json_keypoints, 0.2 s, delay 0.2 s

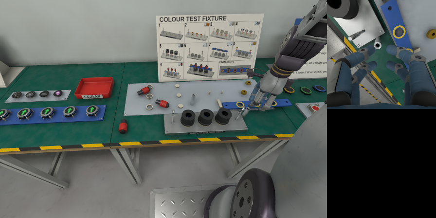R 668 -219 98, 0 0 -100, 88 -48 0, 21, tips 19 -19 145, 18 17 146, -18 17 145, -18 -18 145. Base. Head -4 51. Camera 298 185 546, 63 -4 -78, -7 -100 0
{"arm": {"points": [667.7, -219.4, 217.8, 650.5, -209.5, 97.7, 686.0, -228.9, 97.9], "thumb": [18.8, -19.0, 145.4], "index": [18.4, 17.5, 145.7], "middle": [-18.4, 17.4, 145.2], "ring": [-18.4, -17.6, 145.5]}, "base": [0.0, 0.0, 0.000], "head": [-0.066, 0.887]}

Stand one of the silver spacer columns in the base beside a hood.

{"arm": {"points": [667.6, -219.2, 215.5, 647.7, -208.2, 95.3, 688.9, -230.7, 95.6], "thumb": [18.8, -22.0, 146.1], "index": [18.4, 21.2, 146.4], "middle": [-18.4, 21.5, 146.3], "ring": [-18.4, -21.4, 146.2]}}
